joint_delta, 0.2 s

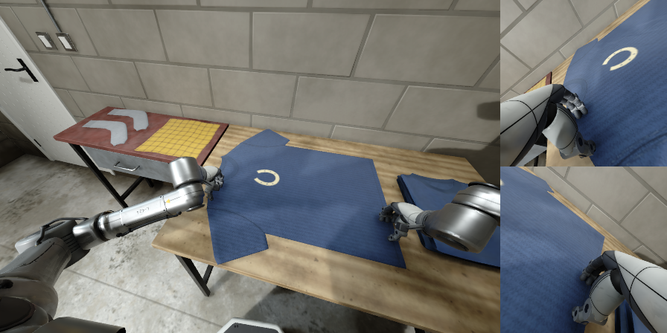R joints 26 89 -45 121 -135 51 -115, 488 -399 21, 0 0 -100, 99 -13 0, 51, tips 13 17 134, 25 85 135, 6 84 135, -11 86 131. L joints 27 48 -46 127 23 -82 58, 568 203 20, 0 1 -100, -99 13 0, 52, tips 13 -17 134, 25 -85 135, 6 -85 135, -11 -86 131. Torso joints 702. Base. Head 7 44. Camera 136 9 585, 72 9 -69, 13 -99 0

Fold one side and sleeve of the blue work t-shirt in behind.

R500498499497498499499501t500500500i500500500m500500500r500500500 L497499499497496504499499t500499500i500500500m500499500 B500500500
